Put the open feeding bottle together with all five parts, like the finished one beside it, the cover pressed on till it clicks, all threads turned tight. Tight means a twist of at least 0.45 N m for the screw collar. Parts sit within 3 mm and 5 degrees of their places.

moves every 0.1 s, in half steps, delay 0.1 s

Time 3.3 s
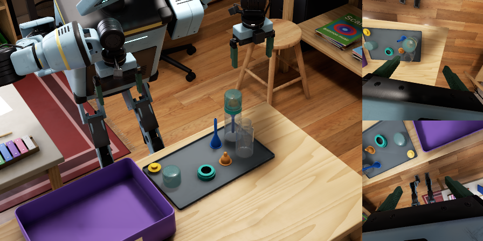C540 R443756577499600500409500458110e368714564 L543747605501600500591499542110e550695682

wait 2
L503498503
L509496506499498499500
L514494511
L520492517499498499500
L526490522499496496500e500494525
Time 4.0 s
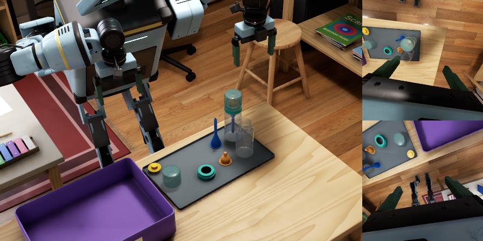C540 R443756577499600500409500458110e368714564 L546746607502600499590499543110e551695685

L529488525499496496500e498492531
L530486529499494496500e499496535
L534488536499494496500e502500541
L539486541496494496500e502502547
L542488543496494496500e503504548
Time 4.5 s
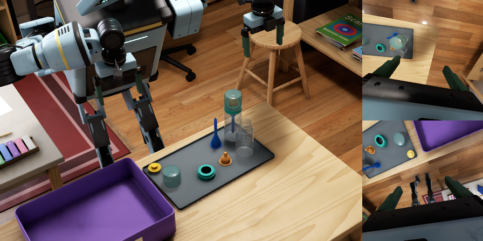C540 R443756577499600500409500458110e368715564 L555742616506600497588496548110e551694695

L540490548497494497500e503508551
L540490550497494497500e503510554
L542494555496494499500e504516557
L537498556496494499500e504518557
L536504558496494499500e504524557
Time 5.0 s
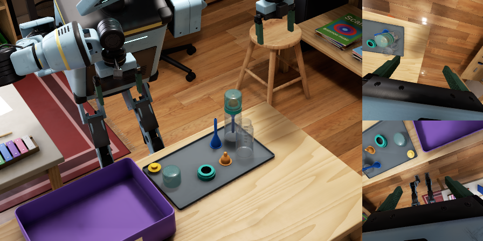C540 R443756577499600500409500458110e368715564 L566740631508599493585497553110e552698710

L533506558496496501500e505528555
L528512555497498503500e506534554
L525516552496500501500e506538551
L522522546494500503500e506544548
L517526542494502506500e509548542
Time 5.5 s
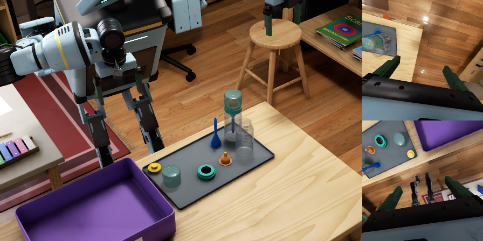C540 R443756577499600500409500458110e368715564 L573744646506599488584501555110e553708725

L512532537496504507500e510550535
L506534528496508504500
L502536518496510504500
L496536510496512504500e513556515
L492536503496514504500e514556508
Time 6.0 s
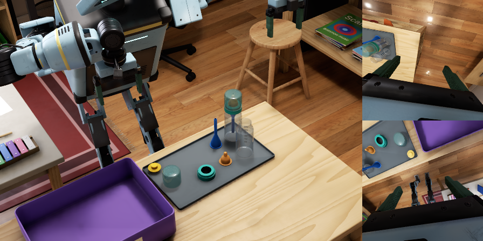C540 R443756577499600500409500458110e368714564 L575753652500599483587508548110e556723733

L489534497496516504500e514554503
L484532490496518504500e517552491
L481528482496520501500e518550484
L477524475496522499500e518546479
L474522472497524497500e518540473
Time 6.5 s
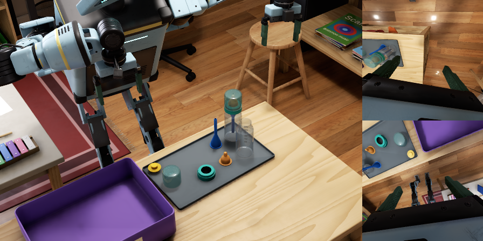C540 R443756577499600500409500458110e368714564 L570762649494598479594512531110e561737730

L473518471497524497500e519536471
L473512468496524496500
L470506465497524494500
L470504465498524493500e515522459
Re499496501 L471500466497524492500e512512462
